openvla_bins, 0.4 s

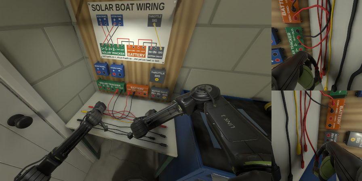R 141 194 581, 78 41 48, -15 -61 77, 3, tips 17 34 106, 19 59 108, 6 45 63, -10 43 56, -22 42 51. L -292 150 688, -68 24 69, -51 54 -68, 3, tips 17 -34 106, 18 -58 108, 6 -45 63, -10 -43 56, -22 -41 51. Base. Head -2 39. Camera 585, 0 -78 -63

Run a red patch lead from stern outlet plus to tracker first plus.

78 78 128 127 88 95 0 128 128 128 128 128 128 128 128 129 128 128 129 128 128 128 122 124 110 122 137 156 0 128 130 129 127 126 128 128 128 127 128 128 128 127 127 127 128 128 128 128 128
